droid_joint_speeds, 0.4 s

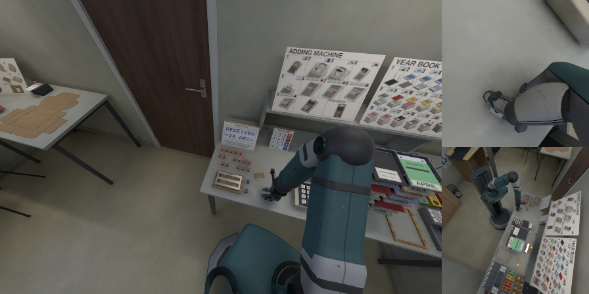R joints -28 47 129 4 92, 355 195 9, -27 54 -80, 36 -72 -60, 0, tips 54 48 115, 21 47 121, 5 37 105. Torso joints 707. Base. Camera -2 218 850, 46 36 -81, 62 -79 0

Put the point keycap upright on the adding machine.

[0.07, -0.12, 0.08, 0.01, -0.06, 1.00, 0.000, 0.000, 0.000, 0.000, 0.000, 0.000, 0.000, 0.000, 0.000, 0.000, 0.000, 0.000, 0.000]
